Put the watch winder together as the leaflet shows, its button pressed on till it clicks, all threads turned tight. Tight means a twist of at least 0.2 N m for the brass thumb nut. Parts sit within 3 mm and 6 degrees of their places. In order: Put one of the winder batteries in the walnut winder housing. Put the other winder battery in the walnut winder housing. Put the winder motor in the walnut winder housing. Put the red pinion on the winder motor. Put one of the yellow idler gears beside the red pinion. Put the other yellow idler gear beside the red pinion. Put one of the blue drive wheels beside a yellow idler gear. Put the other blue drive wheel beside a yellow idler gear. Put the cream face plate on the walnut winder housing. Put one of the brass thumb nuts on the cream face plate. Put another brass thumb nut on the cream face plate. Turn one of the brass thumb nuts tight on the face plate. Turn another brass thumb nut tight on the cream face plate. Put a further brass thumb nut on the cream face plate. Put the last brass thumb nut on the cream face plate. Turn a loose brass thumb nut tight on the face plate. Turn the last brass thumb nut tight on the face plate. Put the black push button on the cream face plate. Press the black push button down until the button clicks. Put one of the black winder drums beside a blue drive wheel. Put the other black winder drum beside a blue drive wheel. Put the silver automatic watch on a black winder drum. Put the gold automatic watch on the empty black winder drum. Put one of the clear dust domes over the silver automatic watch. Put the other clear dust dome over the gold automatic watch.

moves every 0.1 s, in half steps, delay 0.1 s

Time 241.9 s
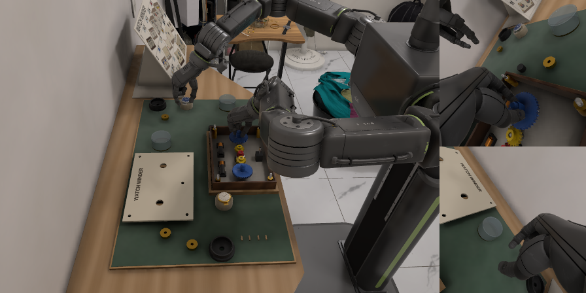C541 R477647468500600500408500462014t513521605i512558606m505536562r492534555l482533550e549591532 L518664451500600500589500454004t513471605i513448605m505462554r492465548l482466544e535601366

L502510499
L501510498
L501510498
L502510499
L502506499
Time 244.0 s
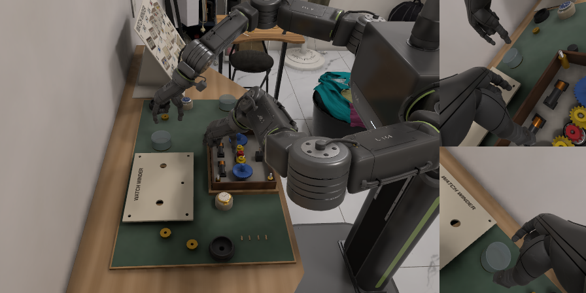C541 R463654447502600492402501482036t513506605i512573606m505536562r492534555l482533550e535595511 L500658424500600505596501471055t513506604i513414605m505463562r492465553l482467547e542597343

R466566444489526501500 L426498383504478499500r500501502l501501503e534504439
R480556467492520500500 L425496385506478500500e532504447
R494538486 L426498383506478500500l500500501e530502454
L426498383504478499500
R502508501499502502500 L424500382504478499500
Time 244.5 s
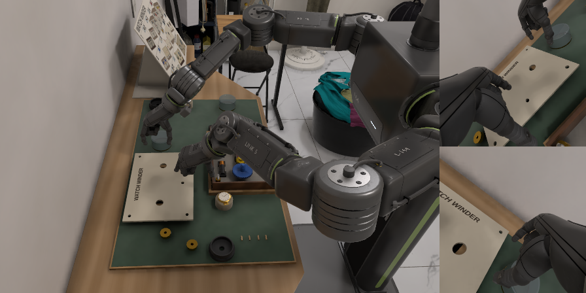C541 R458664439501599487400501495036t513506605i512573606m505536562r492534555l482533550e532602500 L483658400501600509599501486056t513507604i513414605m505463562r492466555l482467550e549597331

L423502384504478499500
R502500501 L428510388506478500500
L434518396504480501500
L450530419504482501500e498516501
L467536447502486501500l501500501
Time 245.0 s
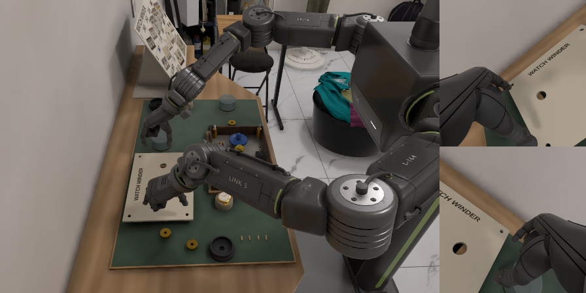C541 R458665439501599487400500496036t513506605i512573606m505536562r492534555l482533550e532602500 L468661377500599513600500501056t513507604i513414605m505463562r492466555l482467550e552600328

L484528475
hold
hold
L502500501
hold
hold
